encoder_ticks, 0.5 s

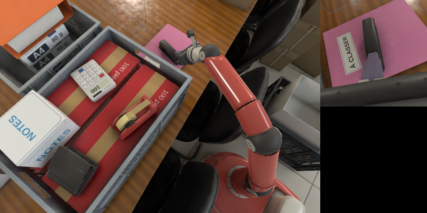R joints 6 25 -23 71 25 44 158, 710 -224 72, 68 -15 -72, -22 -98 0, 0. Torso joints 193. Camera 454 265 808, 20 -29 -94, -79 -61 2
2120,2332,1790,2852,2329,2551,3844,0,193

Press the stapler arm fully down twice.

2125,2351,1779,2768,2318,2625,3870,0,193
